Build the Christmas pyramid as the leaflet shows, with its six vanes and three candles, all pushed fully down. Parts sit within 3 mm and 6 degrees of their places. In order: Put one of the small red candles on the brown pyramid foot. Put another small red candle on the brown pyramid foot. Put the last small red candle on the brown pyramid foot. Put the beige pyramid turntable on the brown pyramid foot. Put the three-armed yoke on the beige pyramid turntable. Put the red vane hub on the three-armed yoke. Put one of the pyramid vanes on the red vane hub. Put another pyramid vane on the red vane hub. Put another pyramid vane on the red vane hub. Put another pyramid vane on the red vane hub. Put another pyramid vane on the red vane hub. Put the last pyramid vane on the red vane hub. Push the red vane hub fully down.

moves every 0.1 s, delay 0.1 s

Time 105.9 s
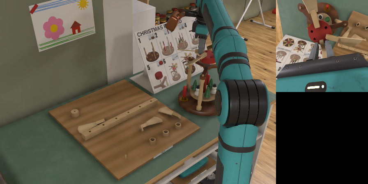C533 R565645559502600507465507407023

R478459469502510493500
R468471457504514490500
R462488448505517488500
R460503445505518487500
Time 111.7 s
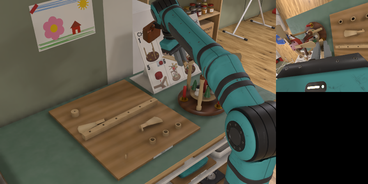C533 R544640528531594511426532441012

R541469552502519514500
R543476554501520514500
R544485556501520514500
R544495556500520514500
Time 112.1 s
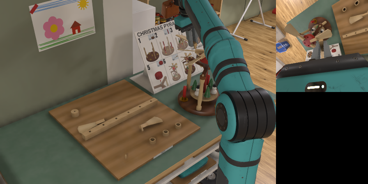C533 R557630545518598508412519458012

R541510552499519513500
R536522545499517512500
R525529531499512508500
R515529517500507505500
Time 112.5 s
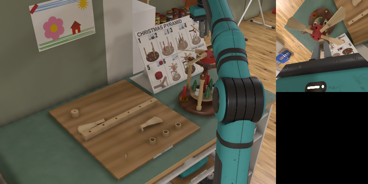C533 R569633561505600504403505477012

R506525506
R503520502
R502514500
R501509500
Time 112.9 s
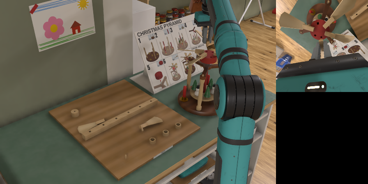C533 R571641565502600504402503481012

hold
hold
hold
R501499498
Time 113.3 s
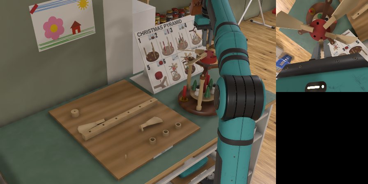C533 R572643565502600504402503481012

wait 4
R500501499
R500503499500500501500
R500505499
R500505498
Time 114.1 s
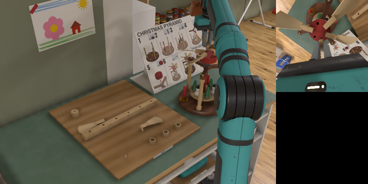C533 R572645565501600504402502481012

R500505498
R500505499
R500506499
R500506499
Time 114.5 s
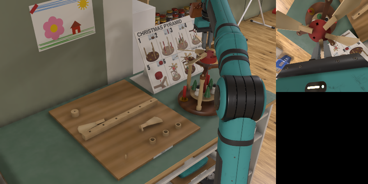C533 R571647565501600504402502481012

R500506499
R501505499
hold
hold
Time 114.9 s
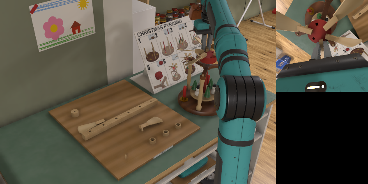C533 R571649565501600504402502481012

hold
R500499498500500500511
R500498498
hold
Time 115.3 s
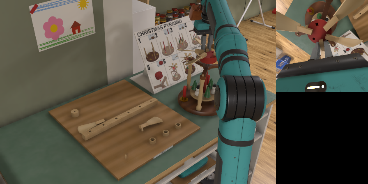C533 R571649565501600504402502481023

hold
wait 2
R500490498
R498480497
R488471492500499500500
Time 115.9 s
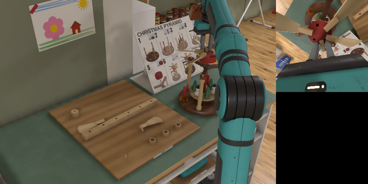C533 R571648565501600504402502481023

R476467486500498499529
R460476479500497499500
R447488473501497498500
R440501469500497498500
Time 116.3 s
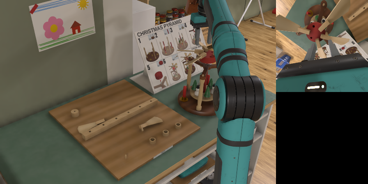C533 R563639561502600504402503478052

R437507468500497498500
R437510468500497498500
R437511468501497498500
R437511468501497498500
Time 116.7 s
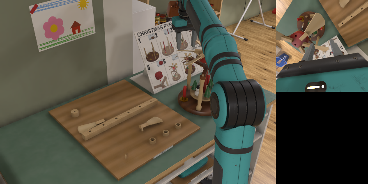C533 R543642551505600504403506475052

R436512467500497498500
R436512468500496498500
R436512468
R437514468500496499500
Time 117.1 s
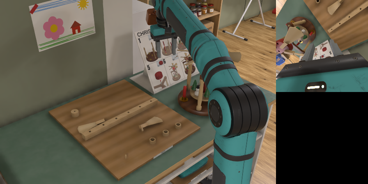C533 R523646541508600505404509472052

R438516468500497499500
R439521469500497499500
R440525469500497498500
R442530471500497498500
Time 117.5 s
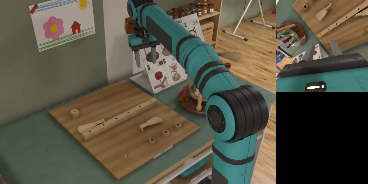C533 R503652531510599505406511468052

R444534471500497498500
R446538472500497499500
R448541473500497499500
R449543474
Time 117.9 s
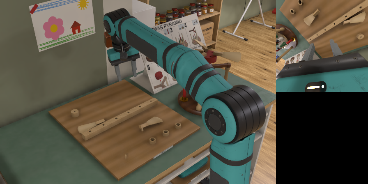C533 R485663523512599506407514465052

R450544475500498499500
R451546475500498499500
R454548476500497499500
R462548480
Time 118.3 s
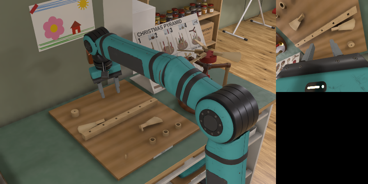C533 R469678515514599506408515463052

R471545484
R483538490500499500500
R492529495
R498518498
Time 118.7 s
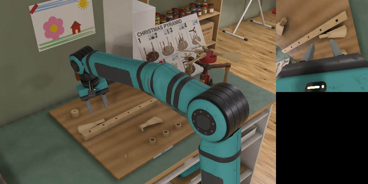C533 R460692510515599507409516461052

R501510499
R501505499
hold
hold
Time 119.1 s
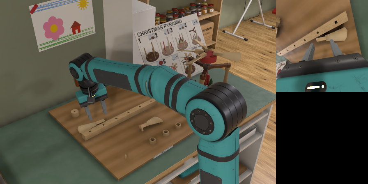C533 R459696510514599507409516461052

hold
hold
R502506500
R503513500
R504517500
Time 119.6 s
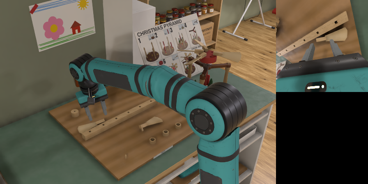C533 R460697510514599507409516461052

R504516500
R503510500
hold
hold
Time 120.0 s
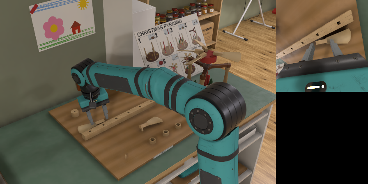C533 R461702511514599507409516461052

R500499499500500500482
hold
hold
hold
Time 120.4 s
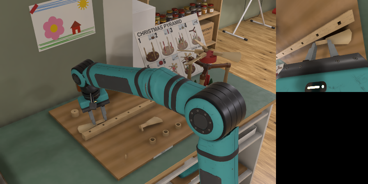C533 R460702511514599506409516461037

hold
R497497504500500500495
R492496509
R489497513
R488500514500500500511
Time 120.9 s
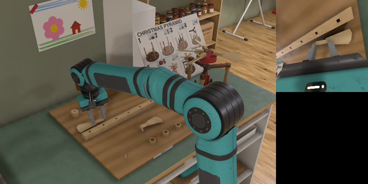C533 R458702513514599506409516461037

R491501510
hold
hold
hold
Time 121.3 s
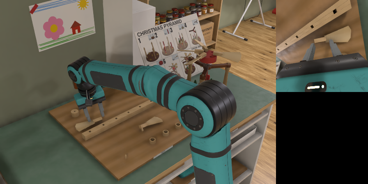C533 R456702516515599506409516461048

hold
R500491499501501500500
R499483498501503500500
R499480497503508502500
R500483496505515503500
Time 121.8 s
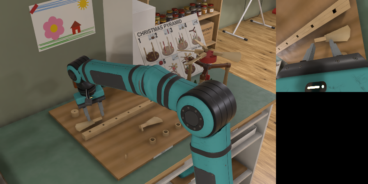C533 R456700516515599507409516463048

R501488496508520504500
R502491496509523505500
R502493496509524505500
R503494495508524506478
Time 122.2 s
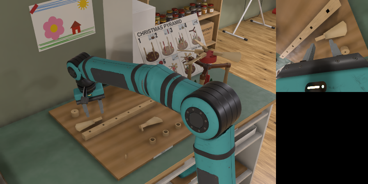C533 R456696515512599512402514484048

R502495495508524506500
R502494495508524507500
R502494496508524507500
R502495496508524507500
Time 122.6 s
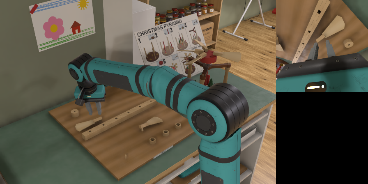C533 R457694514509598518401507512026

R502496496508524508500
R502496495508523508500
R502496495508523509500
R502496495507523509500
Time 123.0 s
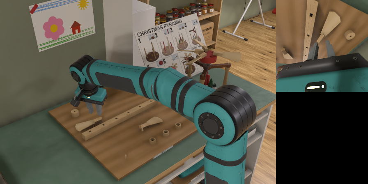C533 R457693512506597524408496538026

R502496496507524509500
R502496496507524510500
R502497496507523510500
R503498496506523511500
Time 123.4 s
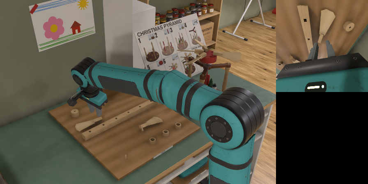C533 R458693511503595530422483560026

R502497495506523511500
R502498495506523511500
R502500496505521511500
R502503497505519510500
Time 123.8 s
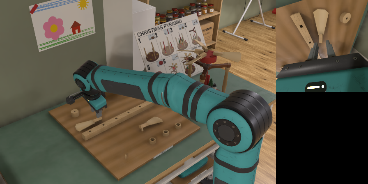C533 R458692510500593536442470576026

R502508499503514508500
R501512502
R501511503501504502500
hold
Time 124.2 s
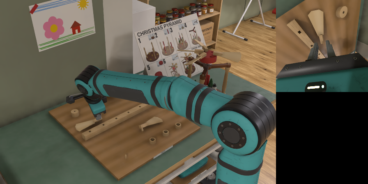C533 R458695510498592539457464583026

hold
hold
hold
R500506502
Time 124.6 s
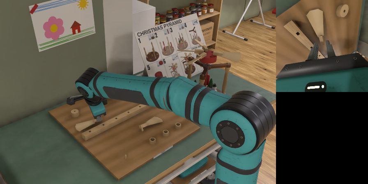C533 R459697511499592540458463583026

R500513505499500499500
R500519508
R500520508
R501514506
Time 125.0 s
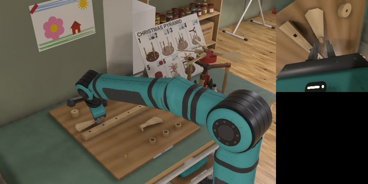C533 R458702513499592539458465583026

R501507503
hold
R501499499501500500474
hold
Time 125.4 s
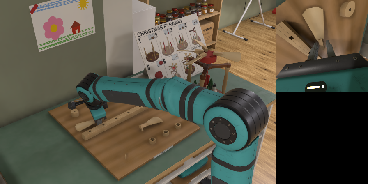C533 R458704514499592539458464583020

hold
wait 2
R500493498
R500485496
R500479495
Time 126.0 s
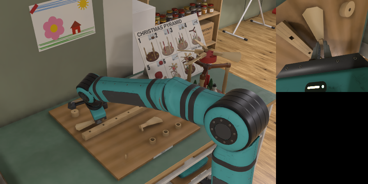C533 R458703514500592540458464583012

R501477495
R501483496
hold
hold
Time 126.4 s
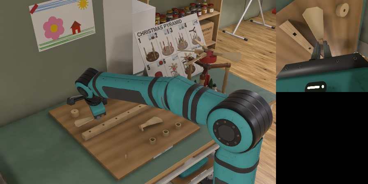C533 R459697512499592540458464583012

hold
hold
R507492501499498499500
R515484504498495498500
R528471508497491497500
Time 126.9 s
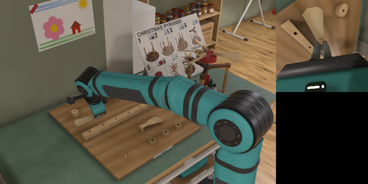C533 R459696512500592539456465583012

R539461511497488495500
R547453513496486494500
R552450514496485493500
R553448515495485493500
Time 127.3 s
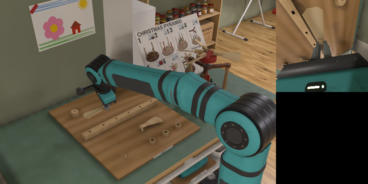C533 R471684516499594535444470578012

R554447515495484493500
R555448516495484493500
R557450516495483494500
R560454517495482494500
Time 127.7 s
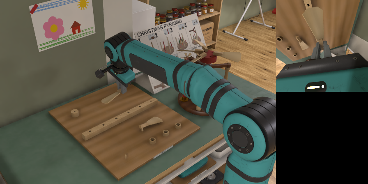C533 R488668522500595530429479567012

R563458517495481494500
R565463518494480493500
R567467519494480493500
R568471519494479493500
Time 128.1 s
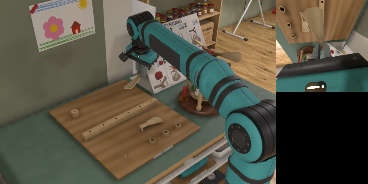C533 R508655528501597524415488552012

R570473519494478494500
R570475519493478494500
R571475520493478495500
R570476520493478495500
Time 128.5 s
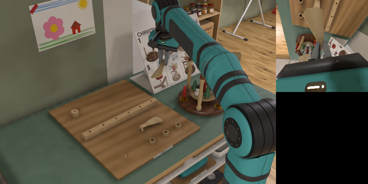C533 R530646534502599517405497530012

R570476520493478496500
R570476519493478496500
R570478520493478496500
R569483519493478496500
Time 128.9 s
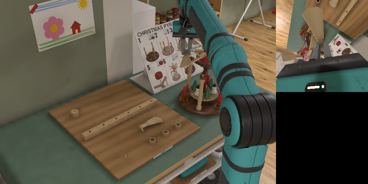C533 R552639541503599510400502506012

R565491518493479497500
R551503514495484498500
R533513509497490499500
R517518503499495499500
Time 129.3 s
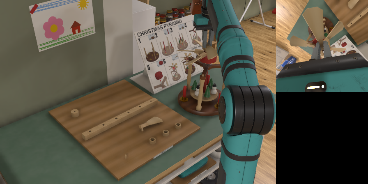C533 R571637547504600504401504484012

R508517500
R503513499500499499500
R501509499
hold
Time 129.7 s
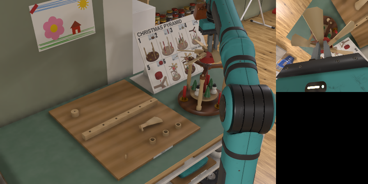C533 R574642548505600503402505481012

hold
R501500499
hold
hold
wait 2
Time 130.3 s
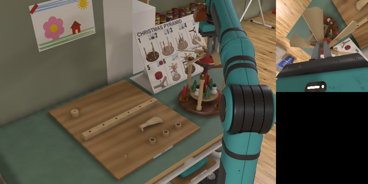C533 R574644548505600503402506481012

R500499498
R500502498
R500504498499500500500
R500505498
R500506498
R501506498
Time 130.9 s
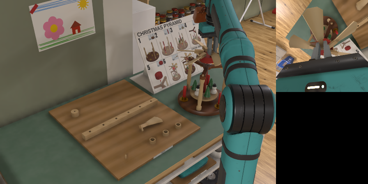C533 R574645548505600502402505481012

R501505498
R501505499
R500505499
R500506499
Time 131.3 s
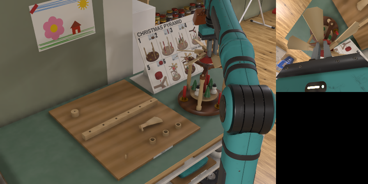C533 R574647548505600502402505481012

R500505498
hold
hold
hold
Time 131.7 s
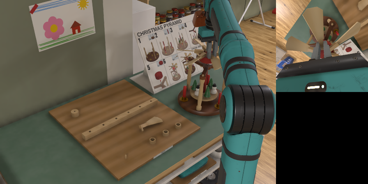C533 R574649548505600502402505481012

R501499499500500500511
R501498499
hold
hold
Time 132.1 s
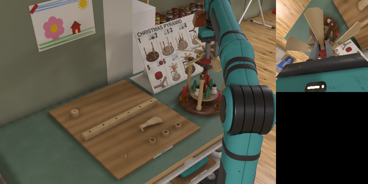C533 R574649548505600502402505481023

hold
hold
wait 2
R500489498
R497479497
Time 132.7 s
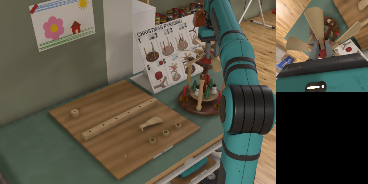C533 R574649548505600502402505481023

R487469491499505499500
R474467484496510498503
R460474477494516497500
R450486472493520496500
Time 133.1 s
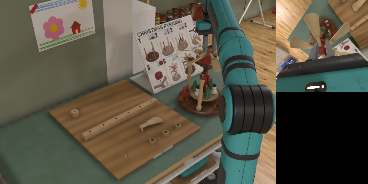C533 R568639544507600498401507489026

R445496468492523495500
R443502466491524495500
R442506466491524494500
R442509467492523494500
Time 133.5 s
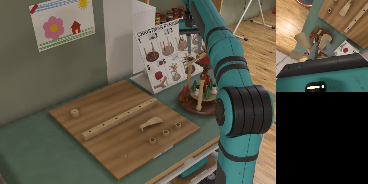C533 R550639535511599487402513514026

R442514467492523493500
R442520466493523492500
R444529467493522492500
R446538469493521492500
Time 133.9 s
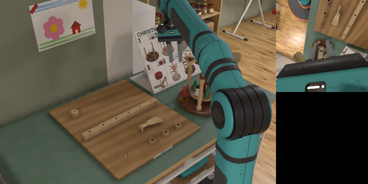C533 R531646524515596476410523537026

R452547472494519492500
R456555475494517493500
R460559476495515493500
R463562478496514494500
